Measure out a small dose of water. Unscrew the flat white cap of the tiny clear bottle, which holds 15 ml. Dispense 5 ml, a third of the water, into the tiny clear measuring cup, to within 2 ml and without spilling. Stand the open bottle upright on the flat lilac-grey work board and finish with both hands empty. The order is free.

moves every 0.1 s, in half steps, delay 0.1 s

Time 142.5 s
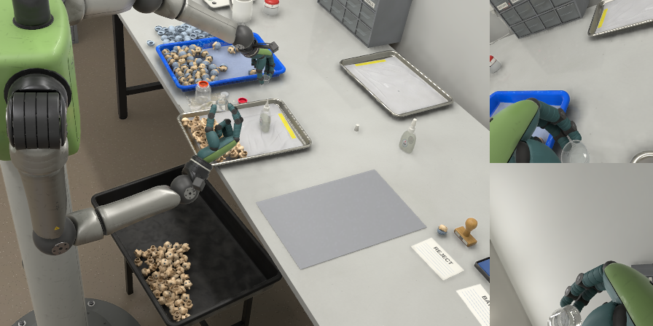C540 R504726566487418556597500523024t515526625i524565625m506566626r490543556l478542551e414770492 L539782696515599492451500413027t515475625i524432625m506433625r490459561l479460556e441696666

R501498504489500497500 L474432400501526501500
R503500506489500497500 L474442395500528503500
R503500506489500497500 L474444392500528503500
R501500504490500498500 L472444393500528503500e471466516
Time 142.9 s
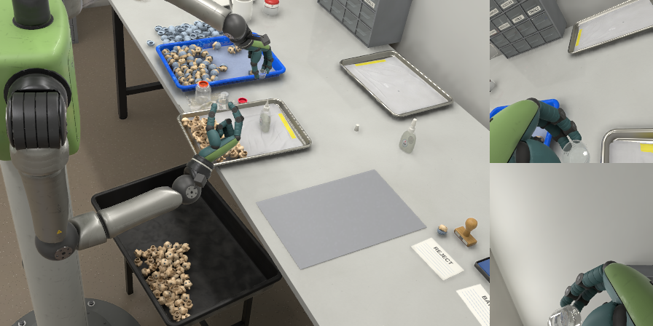C540 R505726567485424563597500523024t515526625i524565625m506566626r490543556l478542551e416770489 L533767674512599491435501424027t515475625i524432625m506433625r490459561l479460556e431687673

R501500504487500498500 L472442391500530503500e479466512
R501500504489500497500 L474444392500528503500e484470507
R503500503 L474444392500528503500e491474503
L472442391500530503500e496474501
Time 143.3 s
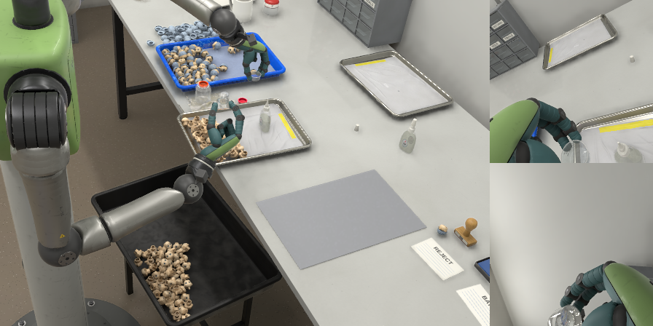C540 R505726568483429569597500523024t515526625i524565625m506566626r490543556l478542551e418770485 L527755651509599490421501439027t515475625i524432625m506433625r490459561l479460556e428681675

L472442391501530501500e503474497
L474444392501528501500e510474493
L474444392500528503500e516474490
L471442392500528503500e520472486
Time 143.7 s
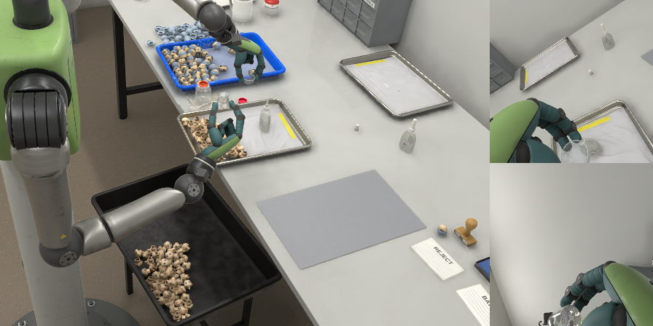C540 R505726568483429569597500523024t515526625i524565625m506566626r490543556l478542551e418770486 L520743628506599490410501457027t515475625i524432625m506433625r490459561l479460556e429675674

L468442395503526503500e527468482
L465442397506522503500e533464477
L455440402508516503500e536458471
L447440407510510504500e539452465
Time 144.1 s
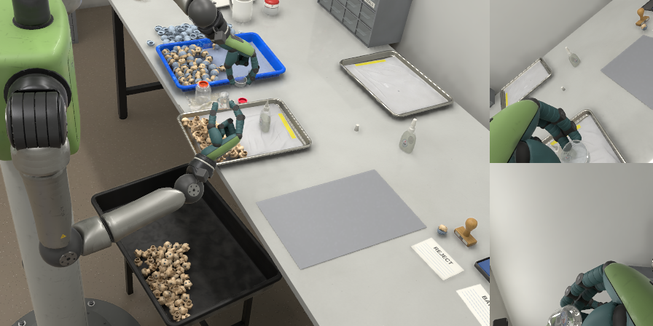C540 R505726568483429569597500523024t515526625i524565625m506566626r490543556l478542551e418770486 L513730605503600492403501474027t515475625i524432625m506433625r490459561l479460556e436667669

L446446424513504504500
L456458443513500504500
L468470461508500503500
L481482477506500503500
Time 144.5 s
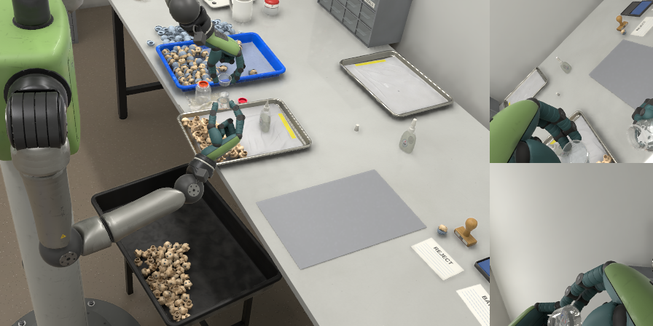C540 R505726568483429569597500523024t515526625i524565625m506566626r490543556l478542551e418770486 L502719590500600501403501477027t515475625i524432625m506433625r490459561l479460556e443659662

L492492489
L499498496
hold
hold
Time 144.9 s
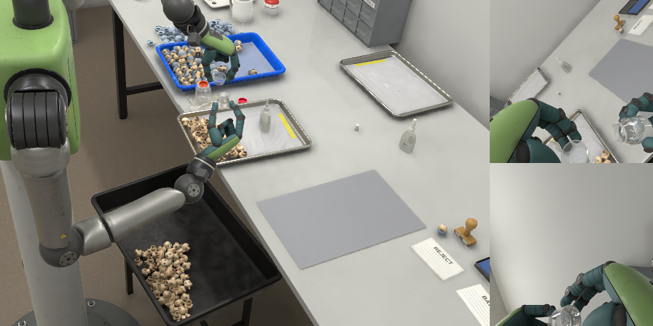C540 R505726568483429569597500523024t515526625i524565625m506566626r490543556l478542551e418770486 L500718588499600503403500477027t515475625i524432625m506433625r490459561l479460556e444657661

hold
hold
hold
hold
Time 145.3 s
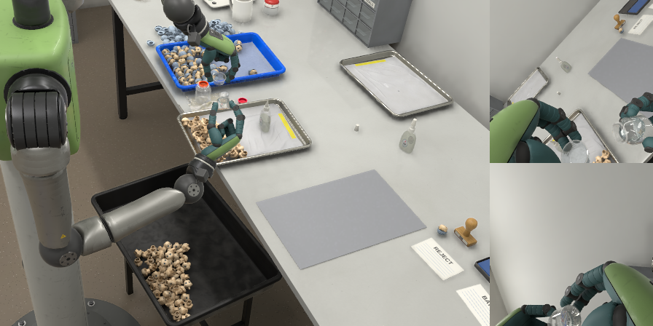C540 R505726568483429569597500523024t515526625i524565625m506566626r490543556l478542551e418770486 L500718588499600503403500477027t515475625i524432625m506433625r490459561l479460556e444657661

hold
hold
hold
hold
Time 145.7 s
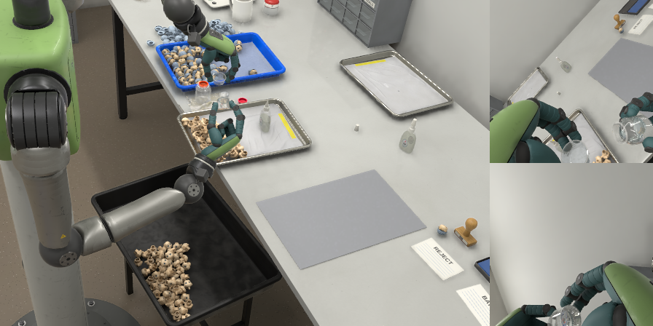C540 R505726568483429569597500523024t515526625i524565625m506566626r490543556l478542551e418770486 L500718588499600503403500477027t515475625i524432625m506433625r490459561l479460556e444657661

R501496501499500501500 L502518493
R503490503497500500500 L505534485
R506490503 L508540473
R506490503 L509538463e537508470
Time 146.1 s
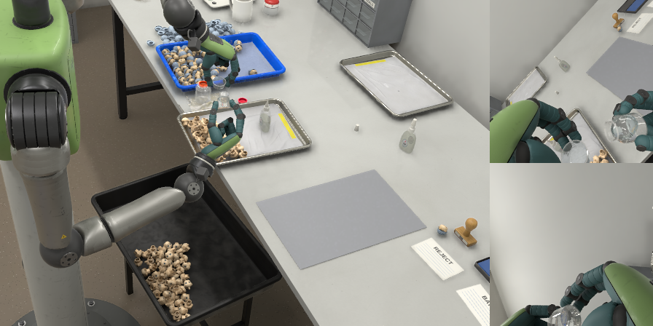C540 R506724569483430570597500523024t515526625i524565625m506566626r490543556l478542551e420770485 L501722586499600503403500477027t515475625i524432625m506433625r490459561l479460556e448660658

L511522459t501495499i499502500r500500499l500500499
R501498499494500500500 L509506461
R500498497472500494500 L506500475
R501494496448500486500
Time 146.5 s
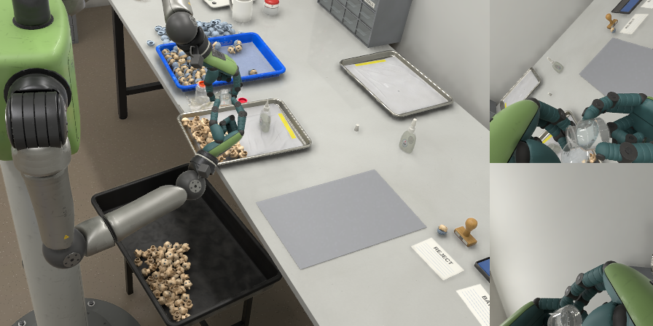C540 R506724569483433572597501523024t515526625i524565625m506566626r490543556l478542551e423770479 L503726578499600503403500477027t516475625i523432625m506433625r490459561l478460555e455660651

R503492494441500485500t501518495i498491498m500490496
R501490496446500488500t501519495m500489496
R501490496454500489500t501522493i498489497m500488495
R503492494465500492500t502523493
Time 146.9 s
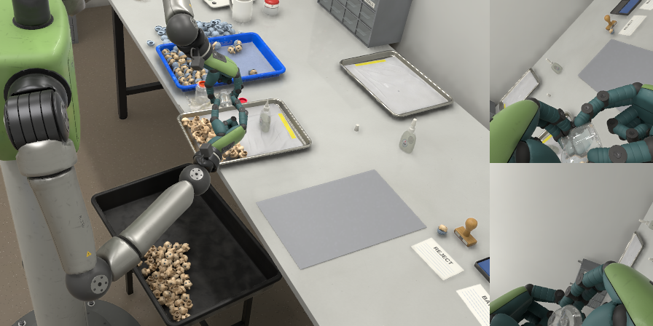C540 R506723570478469592597500523024t515526625i524565626m506566626r490543556l478542551e452753447 L503726578499600503403500477027t516475625i523432625m506433625r490459560l478460555e455660652

R503496494476500495500t502524493i498488497m499487495
R501498499482500495500i498488496
R501498499482500495500
Rt501518495i499491497m500490496 L500500500
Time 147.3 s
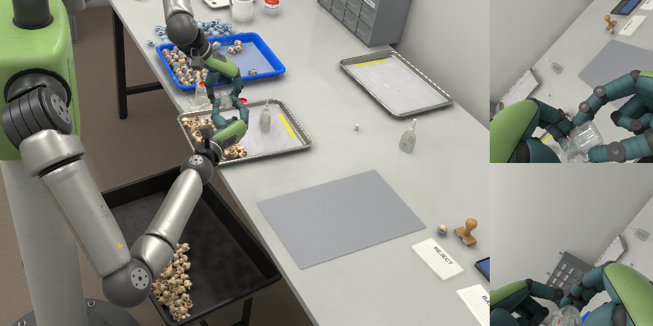C540 R506722570477487596597500523023t515527625i524565626m506565626r490543556l478542551e468735437 L503726578499600503403500477027t516475625i523432625m506433625r490459560l478460555e455660651

Rt501518495
R497502503513500502500
R496504504528498506500
R497510503534498509500 Lt499495499
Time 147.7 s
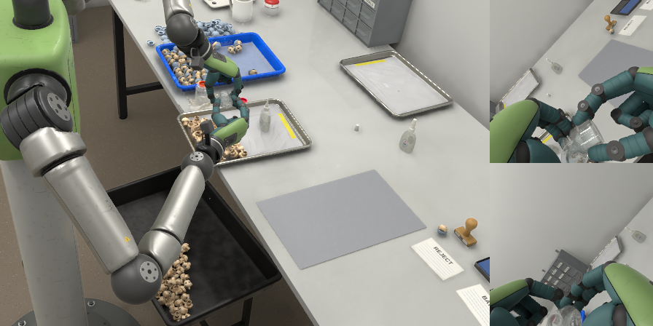C540 R506722570477484596597500524024t515526625i524565626m506565626r490543556l478542551e460745442 L503726578499600503403500477027t516475625i523432625m506433625r490459560l478460555e455660651

R501512501537502509500
R500510503544502511500t501521494i498490497m500489496e357608634
R499510504552500514500t502523493i498489497m500488495e373576642
R499508504558500514500t501518495i498492497m500490496e398546637
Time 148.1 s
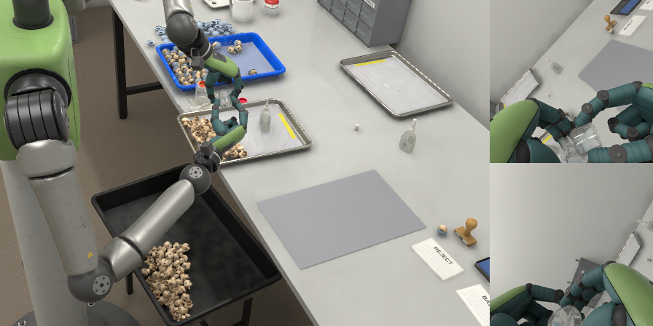C540 R506723569479454586597500524024t515526625i524565626m506565626r490543556l478542551e431767468 L503726578499600503403500477027t515475625i523432625m506433625r490459560l478460555e455660651

R499506504554502512500e428522616
R499504504542502509500e450510590
R499502504530502508500i499491498e469502563 L500500503499500499500
R501500501521500505500e484500538 L498502513492500497500
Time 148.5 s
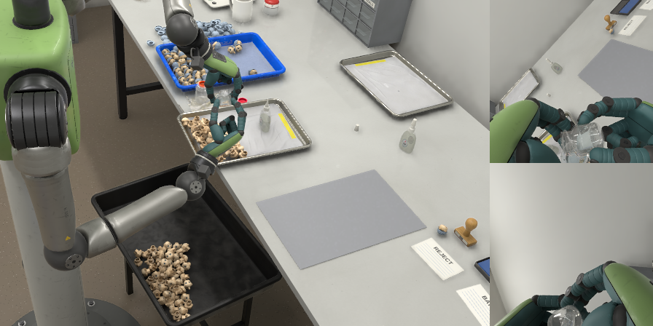C540 R506724569485426565597500523024t515526625i524565625m506565626r490543556l478542551e419770488 L503726578499600503403500477027t515475625i523432625m506433625r490459560l478460555e454660652

R501500499515500505500e493500521 L494502523483500497500
R500502497515500505500e495500515 L492502527480500497500
R499502496515500505500e495500515 L494504525482502495500
R501502496514500503500e498498516 L495504524482502495500
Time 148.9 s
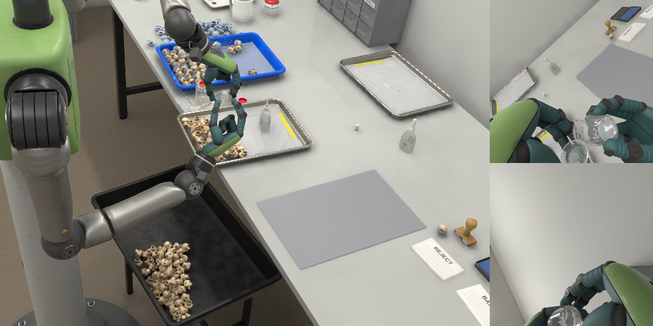C540 R506724568488417555597500523024t515526625i524565626m506565626r490543556l478542551e418770492 L502727582502600491403500477027t515475625i523432625m506433625r490459560l478460555e446665661

R501502499513500502500e498500513 L494502520486500497500
L497500511493498498500
R500500500
hold
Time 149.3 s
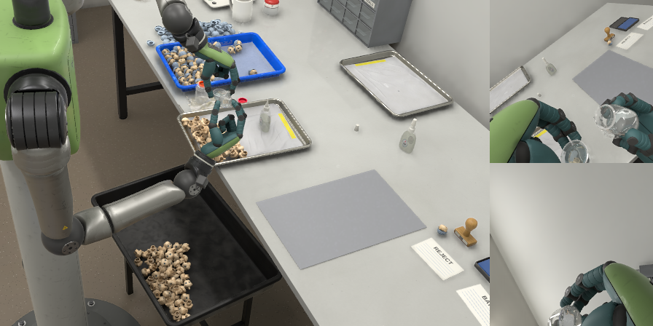C540 R507724567488413549597500523024t515526625i524565626m506565626r490543556l478542551e418770494 L501727585504598483403500477027t515475625i523432625m506433625r490459560l478460555e441667666

hold
hold
hold
hold
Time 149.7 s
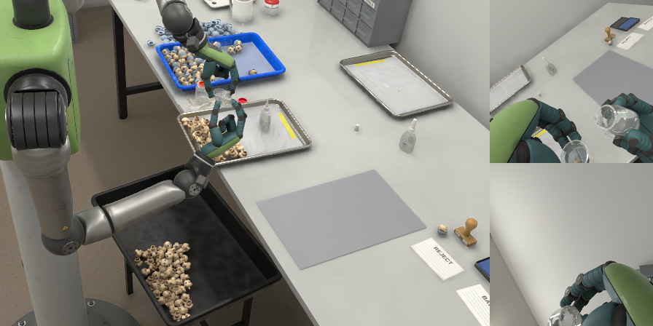C540 R507724567488413549597500523024t515526625i524565626m506565626r490543556l478542551e418770494 L501727585504598483403500477027t515475625i523432625m506433625r490459560l478460555e441667666

hold
hold
hold
R500510500501500501500 L500488500
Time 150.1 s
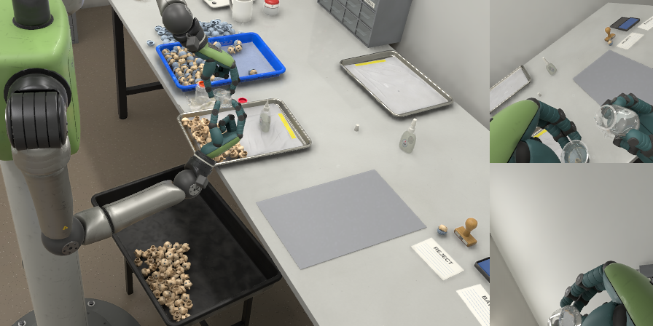C540 R507724567488413549597500523024t515526625i524565626m506565626r490543556l478542551e418770494 L501727585504598483403500477027t515475625i523432625m506433625r490459560l478460555e441667666

R499518501504500501500 L500476500503500500500
R499522504507500502500 L501470496506500500500
R498522507507500502500 L503468492507502502500
R497518511507500502500 L506474486511500503500
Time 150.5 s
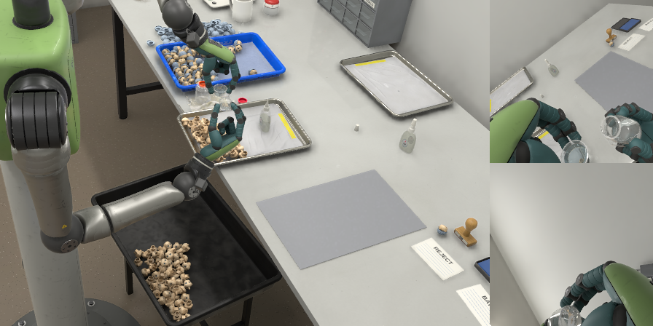C540 R507728568489412546597500523024t515526625i524565626m506565626r490543556l478542551e416770497 L501722584504599486403500477027t515475625i523432625m506433625r490459560l478460555e442663664

R497512517507500502500 L507480479513500504500
R497508520 L508488476511500503500e532472464
R497502517503500500500 L505494479510500502500
R497500511 L502496487507500502500
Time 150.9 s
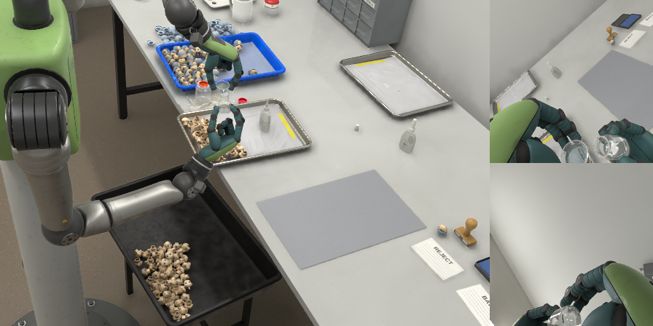C540 R506730571490410542597500523024t515526625i524565626m506565626r490543556l478542551e416769502 L503719580501600494403500477027t515475625i523432625m506433625r490459560l478460555e448658657

R500500503
hold
hold
hold
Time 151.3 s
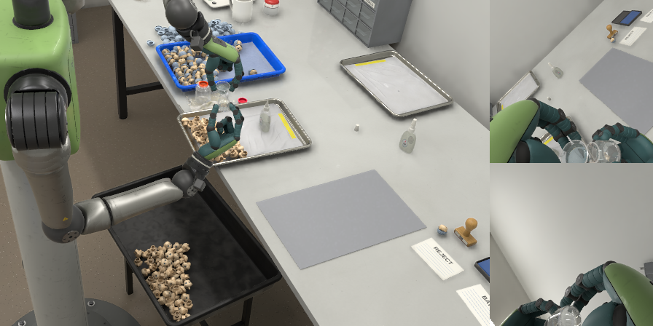C540 R506730572490410542597500523024t515526625i524565626m506565626r490543556l478542551e416769502 L503718579501600497403500477027t515475625i523432625m506433625r490459560l478460555e449657656

hold
hold
hold
hold
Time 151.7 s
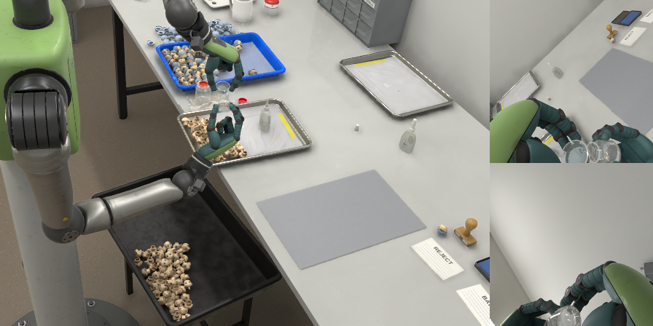C540 R506730572490410542597500523024t515526625i524565626m506565626r490543556l478542551e416769502 L503718579501600496403500477027t515475625i523432625m506433625r490459560l478460555e449658656

hold
L499500499507500502500
L499500499514500503500
L497500497518500505500
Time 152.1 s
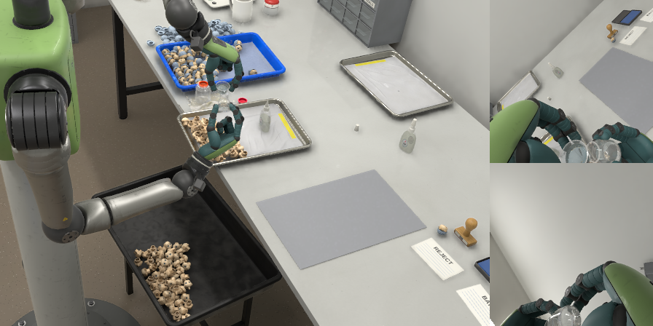C540 R506730572490410542597500523024t515526625i524565626m506565626r490543556l478542551e416769502 L503718579500600500403500477027t515475625i523432625m506433625r490459560l478460555e451656654

L499500499518500505500
L500498497517500503500
L501498496514500503500
L501500499511500503500
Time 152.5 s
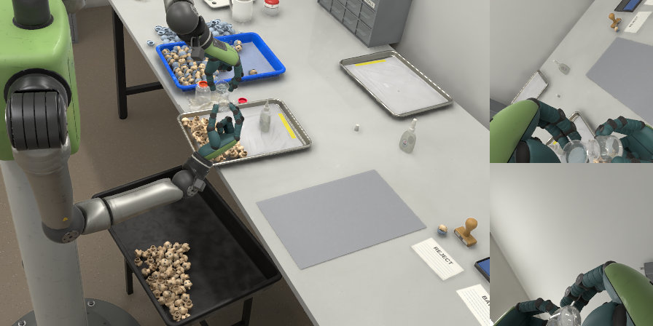C540 R506730572490410542597500523024t515526625i524565626m506565626r490543556l478542551e416769502 L502718579497599513403500477027t515475625i523432625m506433625r490459560l478460555e455653648

L501500499510500502500
L500500500507500502500
L500500497504500501500
L500500500
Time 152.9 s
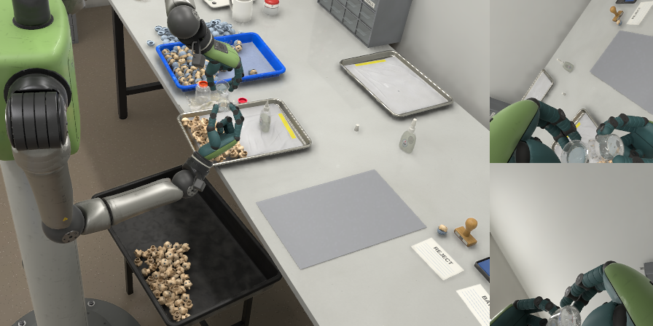C540 R506730572490410542597500523024t515526625i524565626m506565626r490543556l478542551e416769502 L502718579495598519403500477027t515475625i523432625m506433625r490459560l478460555e456652645

hold
hold
hold
hold
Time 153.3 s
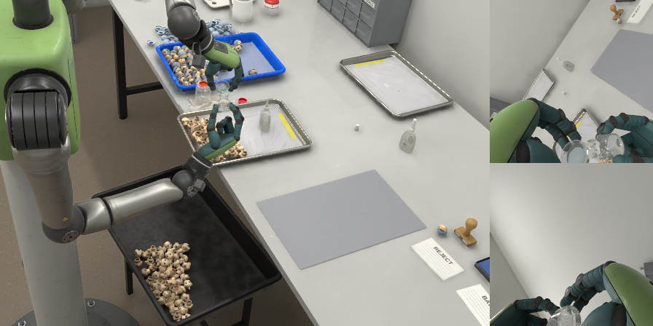C540 R506730572490410542597500523024t515526625i524565626m506565626r490543556l478542551e416769502 L502718579495598519403500477027t515475625i523432625m506433625r490459560l478460555e456652645

hold
hold
hold
hold
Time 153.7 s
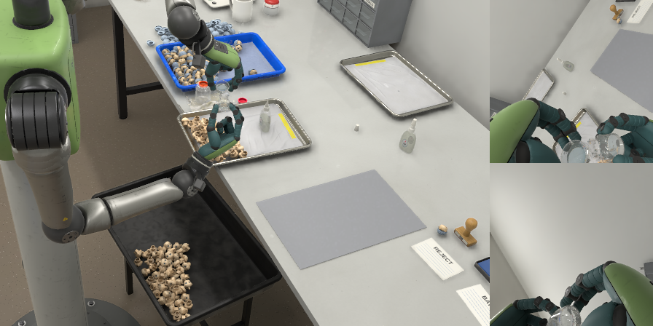C540 R506730572490410542597500523024t515526625i524565626m506565626r490543556l478542551e416769502 L502718579495598519403500477027t515475625i523432625m506433625r490459560l478460555e456652645

hold
hold
hold
hold
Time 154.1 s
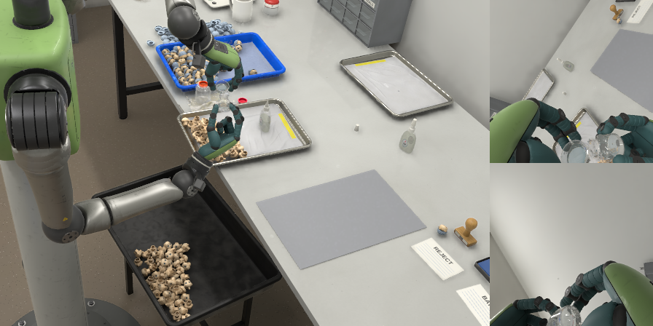C540 R506730572490410542597500523024t515526625i524565626m506565626r490543556l478542551e416769502 L502718579495598519403500477027t515475625i523432625m506433625r490459560l478460555e456652645

hold
hold
L500500500504500501500
L501500499507500502500
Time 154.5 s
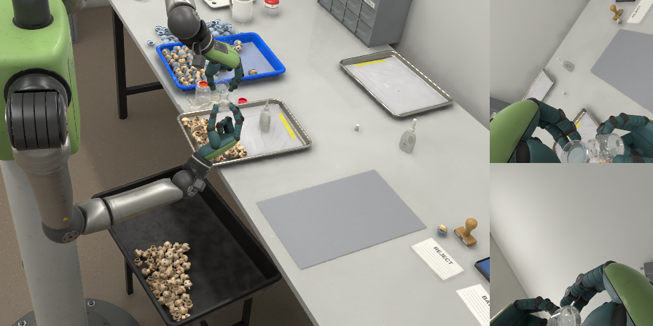C540 R506730572490410542597500523024t515526625i524565626m506565626r490543556l478542551e416769502 L502718579495598520403500477027t515475625i523432625m506433625r490459560l478460555e457652645

L501500499510500502500
L500500500510500502500
L500500500507500502500
L499502499507500502500
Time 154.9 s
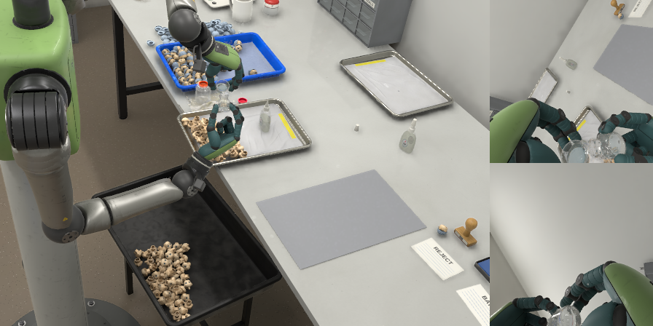C540 R506730572490410542597500523024t515526625i524565626m506565626r490543556l478542551e416769502 L502718580494596526403500477027t515475625i523432625m506433625r490459560l478460555e458651642

Le504490487
L501500499504500501500
hold
hold
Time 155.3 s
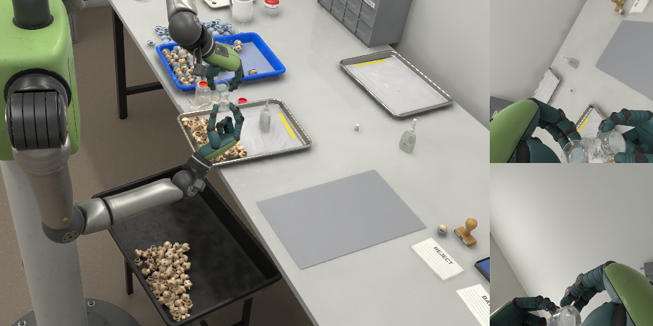C540 R506730572490410542597500523024t515526625i524565626m506565626r490543556l478542551e416769502 L502718579493595530403500477027t515475625i523432625m506433625r490459560l478460555e459649640

hold
hold
hold
hold
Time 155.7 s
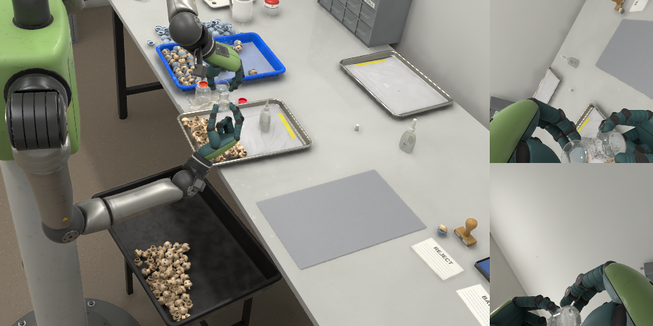C540 R506730572490410542597500523024t515526625i524565626m506565626r490543556l478542551e416769502 L503718579493595530403500477027t515475625i523432625m506433625r490459560l478460555e459649640

hold
hold
hold
hold
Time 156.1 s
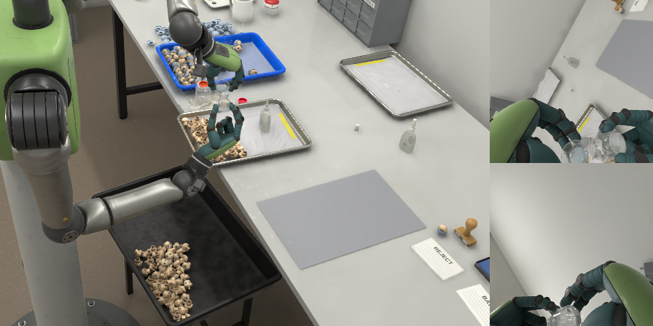C540 R506730572490410542597500523024t515526625i524565626m506565626r490543556l478542551e416769502 L503718580493595530403500477027t515475625i523432625m506433625r490459560l478460555e459649640

hold
hold
hold
hold
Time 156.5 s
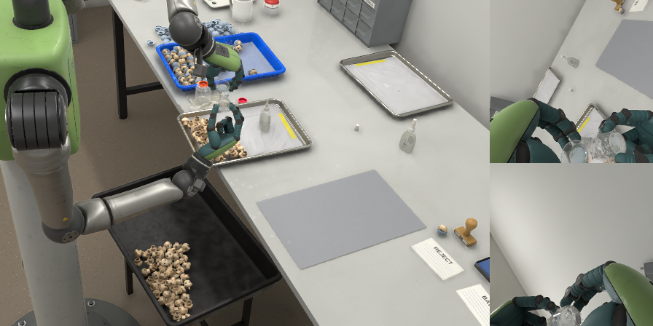C540 R506730572490410542597500523024t515526625i524565626m506565626r490543556l478542551e416769502 L503718580493595530403500477027t515475625i523432625m506433625r490459560l478460555e459649640

hold
hold
hold
hold
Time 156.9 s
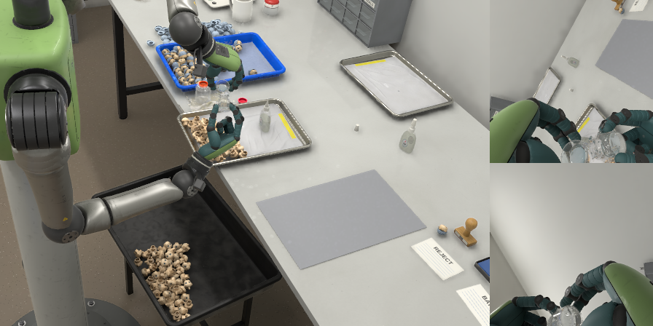C540 R506730572490410542597500523024t515526625i524565626m506565626r490543556l478542551e416769502 L503718580493595530403500477027t515475625i523432625m506433625r490459560l478460555e459649640

hold
hold
hold
hold
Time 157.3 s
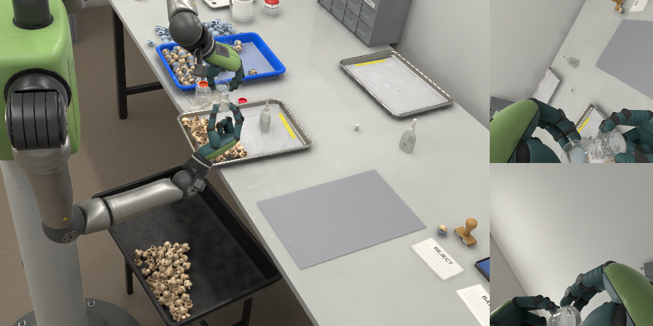C540 R506730572490410542597500523024t515526625i524565626m506565626r490543556l478542551e416769502 L503718580493595530403500477027t515475625i523432625m506433625r490459560l478460555e459649640

hold
hold
hold
hold
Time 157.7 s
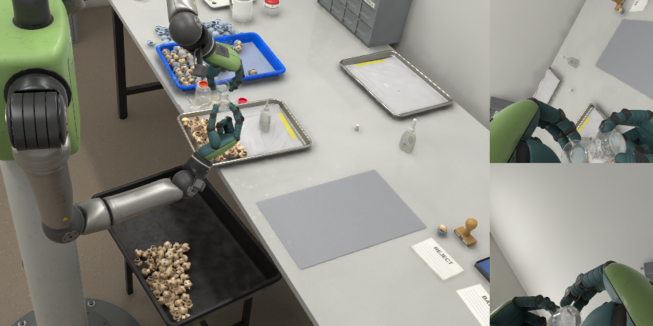C540 R506730572490410542597500523024t515526625i524565626m506565626r490543556l478542551e416769502 L503718580493595530403500477027t515475625i523432625m506433625r490459560l478460555e459649640

L499500501493500498500
L497500503485500495500
R499500501 L499498504476500495500
L500498506469500494500
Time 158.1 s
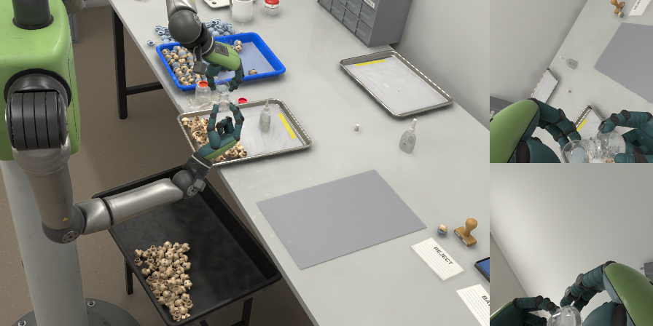C540 R506730572490410542597500523024t515526625i524565626m506565626r490543556l478542551e416769502 L502718580495597523403500477027t515475625i523432625m506433625r490459560l478460555e456651645

L498498507466500491500
L497498508466500491500
L497496508468500492500
L498496510472500494500
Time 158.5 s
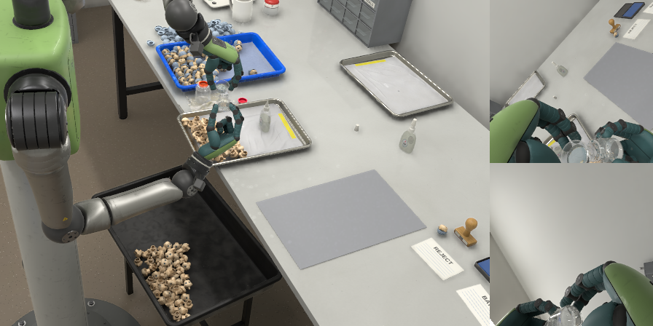C540 R506730572490410542597500523024t515526625i524565626m506565626r490543556l478542551e416769502 L502718580501600498403500477027t515475625i523432625m506433625r490459560l478460555e448658658

L498498507479500495500
L500500503485500495500e478510521
hold
L499500501497500500500
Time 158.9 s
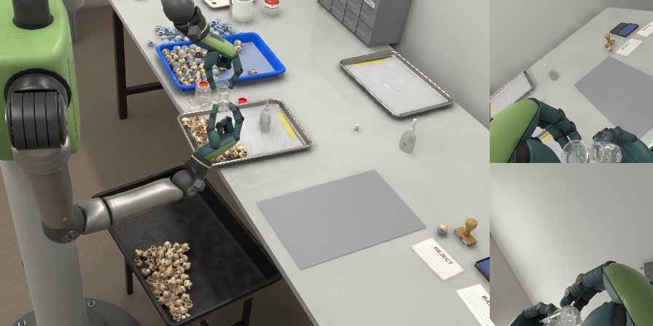C540 R506730572490410542597500523024t515526625i524565626m506565626r490543556l478542551e416769502 L502717581504599483403501477027t515475625i523432625m506433625r490459560l478460555e443661663

hold
hold
hold
hold
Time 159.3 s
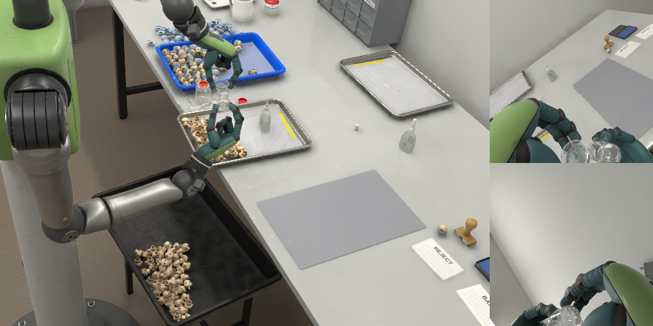C540 R506730572490410542597500523024t515526625i524565626m506565626r490543556l478542551e416769502 L502717581504598483403500477027t515475625i523432625m506433625r490459560l478460555e443661663

hold
hold
hold
hold
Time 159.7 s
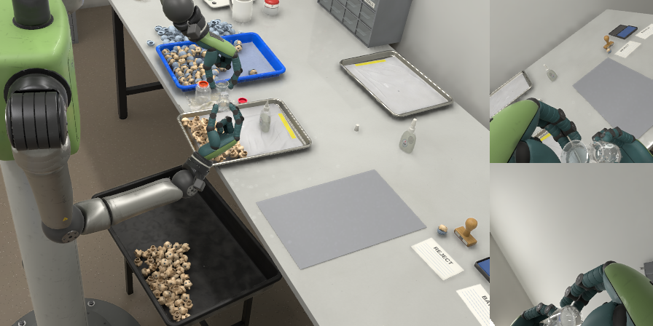C540 R506730572490410542597500523024t515526625i524565626m506565626r490543556l478542551e416769502 L502717581504598483403500477027t515475625i523432625m506433625r490459560l478460555e443661663

hold
hold
Lt499495499i500502500m500502500
hold
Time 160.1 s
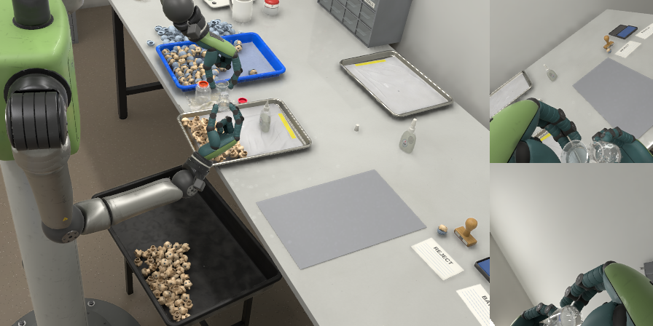C540 R506730572490410542597500523024t515526625i524565626m506565626r490543556l478542551e416769502 L502717581504598483403500477027t515475625i523432625m506433625r490459560l478460555e443661663

hold
hold
hold
hold
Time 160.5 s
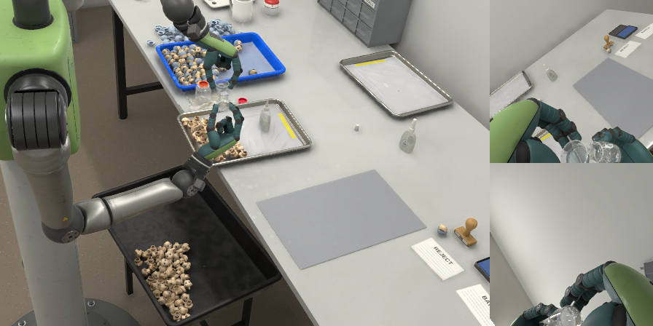C540 R506730572490410542597500523024t515526625i524565626m506565626r490543556l478542551e416769502 L502717581504598483403500477027t514474624i524432626m506432626r490459560l478460555e443661663

hold
hold
hold
hold
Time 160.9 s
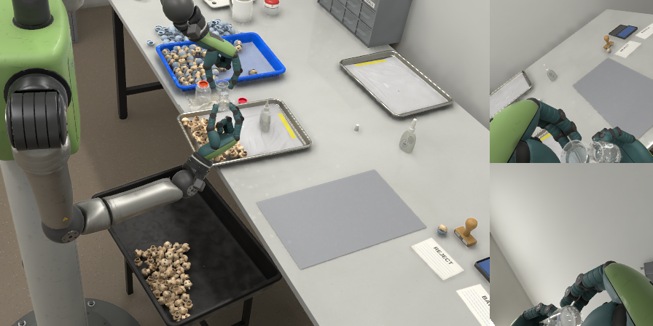C540 R506730572490410542597500523024t515526625i524565626m506565626r490543556l478542551e416769502 L502717581504598483403500477027t514474624i524432626m506432626r490459560l478460555e443661663

R506500494501488504500 L505506514500498500500
R509502489501476510500 L511512531500494500500t501496499m500504498
R510502487500470511500 L517518550500490500500
R510500487500468511500e529504452 L520524567500486500500
